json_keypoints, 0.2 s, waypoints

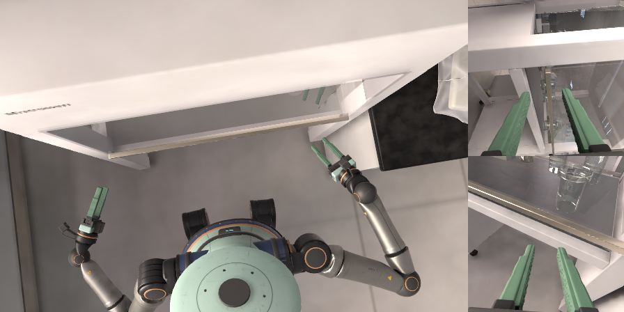R 372 -346 63, 78 35 -52, 42 -91 1, 33. L 339 397 54, 89 -45 1, -1 2 100, 48. Camera 247 -32 1431, 10 -2 -100, -16 -99 0
{"right": {"points": [279.2, -388.0, 125.5, 361.3, -321.5, 62.6, 383.5, -369.9, 63.0]}, "left": {"points": [231.9, 451.4, 52.5, 338.7, 397.6, 87.9, 339.0, 396.4, 20.2]}}

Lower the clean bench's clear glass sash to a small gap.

{"done": true}
